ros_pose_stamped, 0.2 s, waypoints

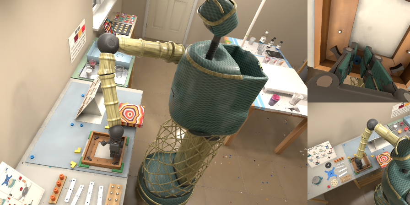R 535 142 855, 0 0 -100, -27 -96 0, 18. Base. Camera 626 905 2067, -25 -69 -68, -97 19 16
pose: {position: {x: 0.5353, y: 0.1415, z: 0.8550}, orientation: {x: 0.990, y: -0.138, z: 0.000, w: 0.001}}
gripper: {position: 0.0184}
base: {forward: 0.0000, left: 0.0000, turn_left: 0.000}

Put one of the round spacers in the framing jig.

pose: {position: {x: 0.5355, y: 0.1414, z: 0.8519}, orientation: {x: 0.990, y: -0.138, z: 0.000, w: 0.001}}
gripper: {position: 0.0336}
